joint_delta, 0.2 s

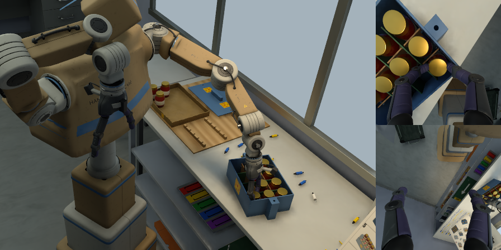R joints 153 31 -104 118 -84 56 84, 266 -222 510, 0 0 -100, 0 100 0, 126, tips 0 -74 146, 0 74 147. L joints 79 12 -119 47 -48 5 -130, 539 237 85, 22 -3 -97, 11 -99 6, 34, tips 0 24 145, 0 -26 146. Torso joints 651. Base. Camera 868 -888 1222, -40 70 -59, 84 54 7

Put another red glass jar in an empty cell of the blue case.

L499498499495501502499485t500483494i500525491 B500500500
